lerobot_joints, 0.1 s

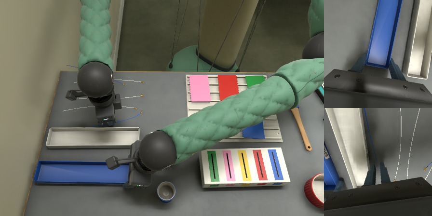R joints 48 4 -57 66 41 -94 88, 850 116 881, 0 0 -100, -64 -77 0, 14. L joints 42 33 -46 72 62 -66 -30, 936 274 868, 26 -33 -91, -78 -63 0, 60. Torso joints 885. Camera 1029 472 1590, -38 -31 -87, -64 77 1
{"right_j1.pos": 48.4, "right_j2.pos": 3.6, "right_j3.pos": -57.4, "right_j4.pos": 66.4, "right_j5.pos": 40.7, "right_j6.pos": -93.6, "right_j7.pos": 88.3, "right_grip.pos": 12, "left_j1.pos": 42.2, "left_j2.pos": 33.2, "left_j3.pos": -46.3, "left_j4.pos": 71.9, "left_j5.pos": 61.9, "left_j6.pos": -65.8, "left_j7.pos": -29.9, "left_grip.pos": 54, "t1.pos": 884.5}

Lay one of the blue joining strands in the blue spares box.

{"right_j1.pos": 48.5, "right_j2.pos": 3.6, "right_j3.pos": -57.4, "right_j4.pos": 66.1, "right_j5.pos": 40.8, "right_j6.pos": -93.3, "right_j7.pos": 87.8, "right_grip.pos": 12, "left_j1.pos": 42.2, "left_j2.pos": 33.2, "left_j3.pos": -46.3, "left_j4.pos": 71.9, "left_j5.pos": 62.0, "left_j6.pos": -65.8, "left_j7.pos": -29.9, "left_grip.pos": 51, "t1.pos": 884.5}
